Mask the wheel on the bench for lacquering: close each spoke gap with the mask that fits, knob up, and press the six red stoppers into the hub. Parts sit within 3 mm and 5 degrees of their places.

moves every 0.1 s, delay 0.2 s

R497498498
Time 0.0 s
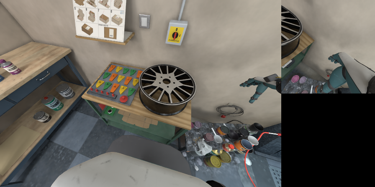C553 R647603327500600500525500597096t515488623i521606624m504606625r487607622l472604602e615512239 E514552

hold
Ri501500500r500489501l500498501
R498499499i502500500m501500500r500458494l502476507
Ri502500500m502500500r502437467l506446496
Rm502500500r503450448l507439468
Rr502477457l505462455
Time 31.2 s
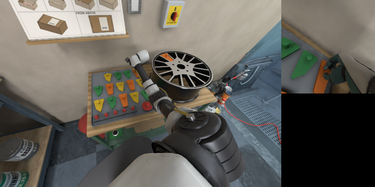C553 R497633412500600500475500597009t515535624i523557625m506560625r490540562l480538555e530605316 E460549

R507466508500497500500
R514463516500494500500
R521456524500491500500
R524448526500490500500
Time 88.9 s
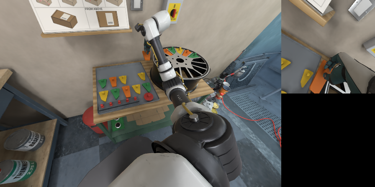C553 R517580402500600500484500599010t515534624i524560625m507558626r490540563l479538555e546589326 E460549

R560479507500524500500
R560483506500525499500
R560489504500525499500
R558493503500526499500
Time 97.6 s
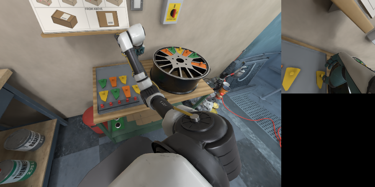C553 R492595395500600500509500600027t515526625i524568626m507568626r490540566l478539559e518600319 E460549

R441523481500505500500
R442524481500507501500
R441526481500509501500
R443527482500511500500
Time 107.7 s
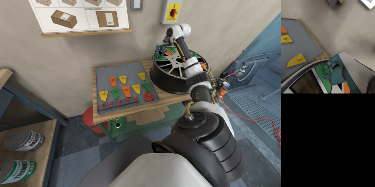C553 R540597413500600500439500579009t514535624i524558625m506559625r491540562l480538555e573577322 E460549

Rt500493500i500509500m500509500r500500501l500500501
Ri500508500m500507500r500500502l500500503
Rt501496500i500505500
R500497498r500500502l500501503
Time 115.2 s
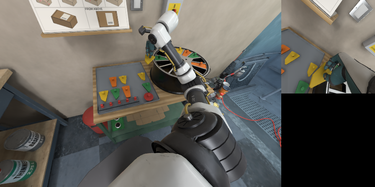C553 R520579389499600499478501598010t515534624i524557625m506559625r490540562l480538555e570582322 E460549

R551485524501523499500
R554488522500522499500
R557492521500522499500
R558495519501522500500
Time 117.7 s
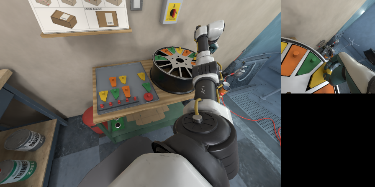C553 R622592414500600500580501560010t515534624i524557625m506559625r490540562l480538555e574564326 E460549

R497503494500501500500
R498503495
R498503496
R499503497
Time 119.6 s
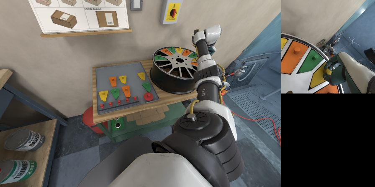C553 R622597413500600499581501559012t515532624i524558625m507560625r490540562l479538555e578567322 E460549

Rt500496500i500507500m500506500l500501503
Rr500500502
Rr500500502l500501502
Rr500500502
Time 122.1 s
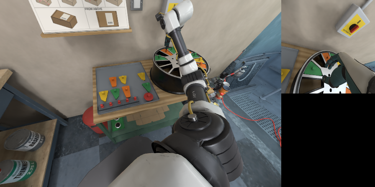C553 R541576405501600500514500599026t515526624i524567625m507568625r490540566l478539559e562581326 E460549

R445532481500500500500
R450535482500504500500
R456539485499510500500
R463541487500516500500
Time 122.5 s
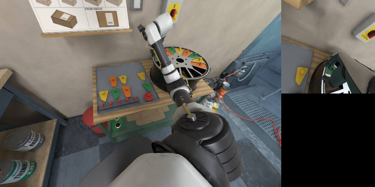C553 R522586399500600500508500600026t515526624i524567625m507568625r490540566l478539559e549592324 E460549

R472540491500522500500
R480538494500525500500
R488535499500528500500
R494531502500529500500
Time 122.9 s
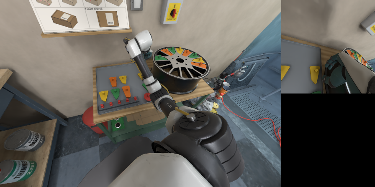C553 R506603395500600500531500595026t515526624i524567625m507568625r490540566l478539559e525606315 E460549

R499526505500530500500
R502523507500529499500
R506519508500529499500
R508518509500529500500
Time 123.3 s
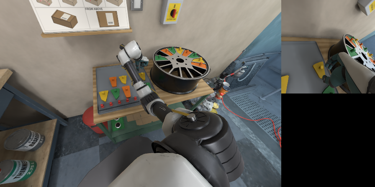C553 R504615396499600499561501579026t515526624i524567625m507568625r490540566l478539559e518607313 E460549

R509514510501526500500
R509511510501523500500
R508506507500517500500
R506503504500512500500
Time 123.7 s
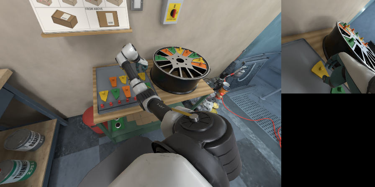C553 R507623400500600500588500547026t515526624i524567625m507568625r490540566l478539559e512600317 E460549

R503500502500506500500
R501499500
hold
hold
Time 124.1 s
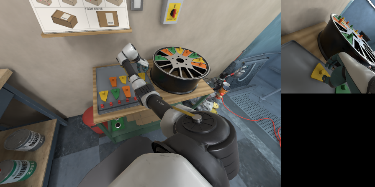C553 R509625402500600499594500534026t515526624i524567625m507568625r490540566l478539559e510596319 E460549

R500506500t500505500i500495500m500495500
R499515501
R499519501i500495500m500495500
R499515499t500504500i500495500m500495500
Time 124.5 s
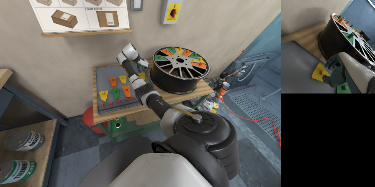C553 R509627403500600500594500534022t515528624i524565625m507565625r490540566l478539559e510596319 E460549

R500508499i500495500m500495500
R500503498t500504500i500495500m500495500
Rt500499500i500495500m500499500
Rt500503499i500499499m500498499
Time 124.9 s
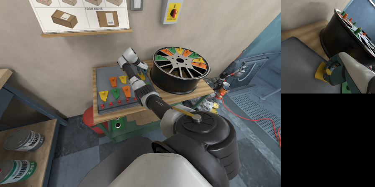C553 R509633403500600500594500534012t515532625i524559626m507559626r490540566l478539559e510597319 E460549

Rt501508497i499498498m499497498r500501498l501500499
Rt501511497i499497498m499496498r500500497l501500497
hold
Rr500500497l501500497
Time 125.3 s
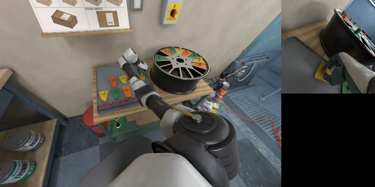C553 R509633403500600500594500534010t515534624i524558625m506558625r490540564l479539558e510597318 E460549

Ri499495499r500500497
R501498498m500496498l500500498
Rr500500497l500500498
Rt500509497i499495498m500495498l500500498
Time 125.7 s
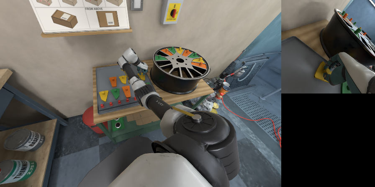C553 R509633403500600500594500534009t515534624i524558625m506558625r491540561l479539555e510597318 E460549

Rr500501497l500501498
Rt500510497
hold
Rl501499501
Rt501510497
hold
Rl501499501
hold
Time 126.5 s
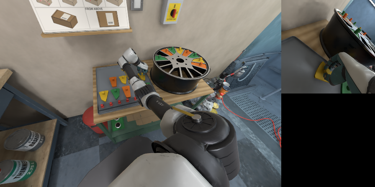C553 R509633403500600500594500534009t515534624i524558625m506558625r491541557l480538554e511598318 E460549

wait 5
R500487498
R500477498
R498468495501496500500
R495468491500490500500
R492472486500481500500
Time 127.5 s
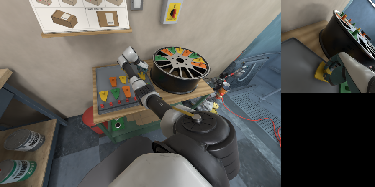C553 R509628403500600500594500534009t515534624i524558625m506558625r491541557l480538554e511597319 E460549

R490478483500475500500
R489481483500471500500
R490479485500470500500
R491477488500469500500
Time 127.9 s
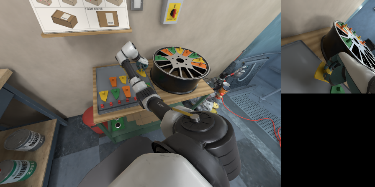C553 R507619399500600500585500553009t515534624i524558625m506558625r491541557l480538554e513602316 E460549

R492475490500469500500
R493472493500469500500
R495469495500470500500
R496464499500469500500
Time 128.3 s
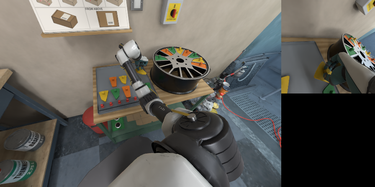C553 R502610394500600500552500586009t515534624i524558625m506558625r491541557l480538554e519607313 E460549

R499459503500470500500
R505453511500472500500
R512449519500477500500
R523450528500486500500
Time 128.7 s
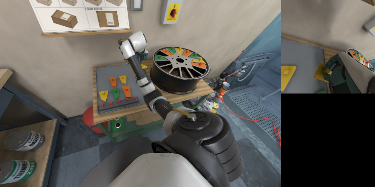C553 R501597394500600500513500599009t515534624i524558625m506558625r491541557l480538554e526601320 E460549

R532456535500495501500
R541468538501506501500
R546479539501514500500
R550492537501520500500
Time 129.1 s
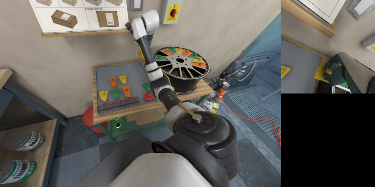C553 R509581404500600499496501600009t515534624i524558625m506558625r491541557l480538554e530588328 E460549

R550502534501523500500
R551512530501524500500
R549518526501524499500
R543523521501522499500
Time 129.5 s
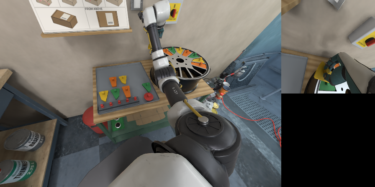C553 R530577421499600499522501598009t515534624i524558625m506558625r491541557l480538554e534575334 E460549

R534524515501518499500
R520524508501511499500
R508522502
R500514498
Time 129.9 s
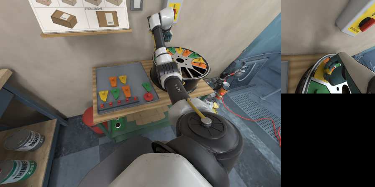C553 R546586429499600499547501588009t515534624i524558625m506558625r491541557l480538554e536572334 E460549

hold
hold
R500498498
hold
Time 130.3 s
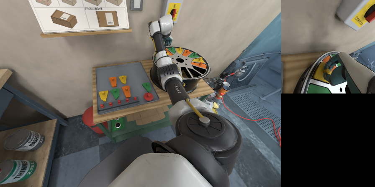C553 R546591430500600500548500588009t515534624i524558625m506558625r491541557l480538554e536575334 E460549

hold
R499500498
R498501498
R499503498
R500502498
R500502498
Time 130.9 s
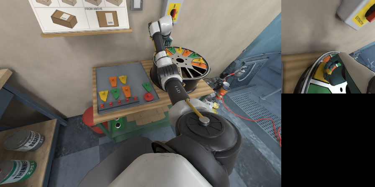C553 R546592430500600500548500587009t515534624i524558625m506558625r491541557l480538554e536575334 E460549

R500501498
R500502498
R500502498
R500504498
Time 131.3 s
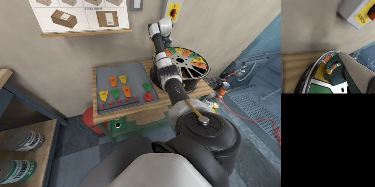C553 R546594430500600500548500587009t515534624i524558625m506558625r491541557l480538554e537576333 E460549

R500505498
R500503498
R500500498
hold
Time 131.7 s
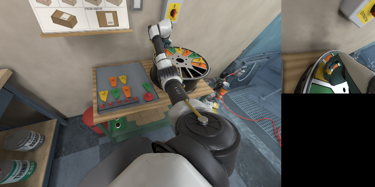C553 R546597430500600500548500588009t515534624i524558625m506558625r491541557l480538554e537577333 E460549

hold
Rt501508498i499497499m500496499l500500501
Rt500503500i500499500m500499500l500500501
Rt500499500i500501500m500501500l501500500
Rt500497500i500503500m500503500l500500499
Rt500495500i500505500m500505500
Rt500493500i500509500m500509500r500499502l500500503
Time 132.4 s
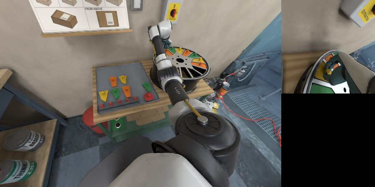C553 R546597430500600500548500587012t515533624i524559625m506559625r491541557l479538554e537577333 E460549

Rt500496500i500506500m500506500r500499506
Rt500498500
Rl500500502
R500497498r499500502
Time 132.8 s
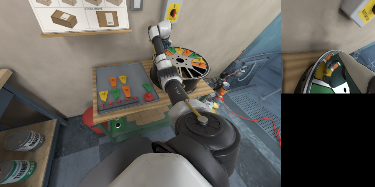C553 R546597430500600500548500587025t515527624i524567625m506567625r491540562l479538556e537577333 E460549

R500495498r499500502l500500501
R500486498l500500501
R499476496500499500500r500500502l500501501
R496470490500495500500
R491470482500491500500r500501501l500501501
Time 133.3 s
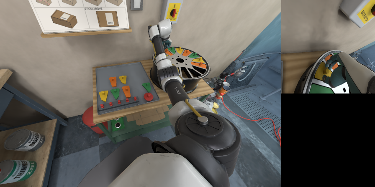C553 R546595430500600500548500587026t515526624i524567625m506567625r490540564l479538558e537577333 E460549

R483475472500486500500
R474481464500483500500
R464490459500481500500
R456497458499481500500
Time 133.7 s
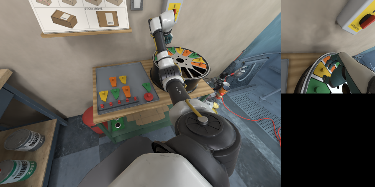C553 R543585424500600500539500592026t515526624i524567625m506567625r490540566l478539559e540578332 E460549

R449504460499483500500
R444509462499485500500
R441515465499488501500
R439518468499490501500
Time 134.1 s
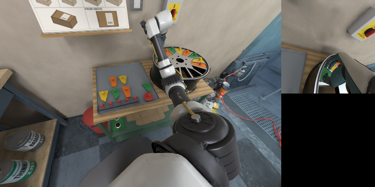C553 R527583409501600501516499599026t515526624i524567625m506567625r490540566l478539559e544587328 E460549

R440521472499493501500
R440524475500495500500
R440527477500498500500
R440529479
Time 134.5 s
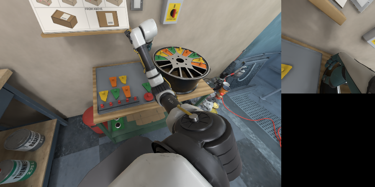C553 R502592396500600500501500600026t515526624i524567625m506567625r490540566l478539559e525600320 E460549

R441531482500501500500
R443533484500502500500
R444535485500504500500
R445536486500504500500
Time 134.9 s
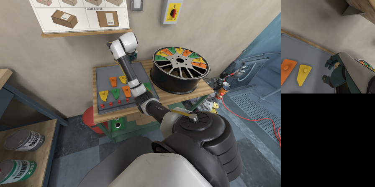C553 R481602389500600500500500600026t515526624i524567625m506567625r490540566l478539559e509605311 E460549

R451535489500504500500
R458532491500504500500
R469525493501504500500
R479517494501503501500
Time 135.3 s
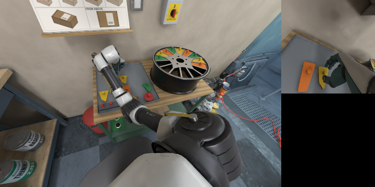C553 R460617385501600499505501600026t515526624i524567625m506567625r490540566l478539559e494607299 E460549

R489509497
hold
hold
hold
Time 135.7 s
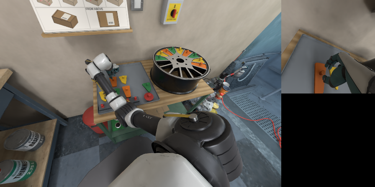C553 R451625383500600500509500600026t515526624i524567625m506567625r490540566l478539559e489606295 E460549

hold
R500506498t500505500i500496500m500495500
R501515498
R501519498i500495500m500495500
R501515499t500504500i500495500m500495500
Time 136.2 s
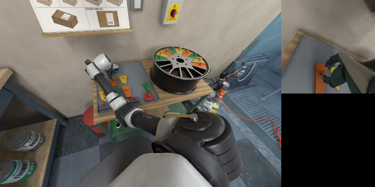C553 R451626383500600500509500600024t515527624i524566625m506566625r490540566l478539559e489606295 E460549

R500509499t500504500i500495500m500495500
R500504499t500504500i500495500m500495500
Rt500499500i499500500
Rt500504499i499499499m500499499
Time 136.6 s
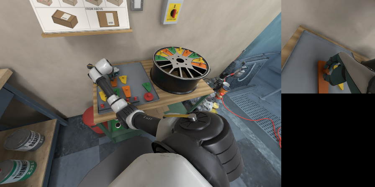C553 R451633383500600500509500600011t515533625i524559626m506559626r490540566l478539559e490608294 E460549

Rt501509497i499497498m500497498r500500498l501500498
Rt501511497i499496499r500500497
Rt501508498l501501497
Rl501500498
Rl501499499
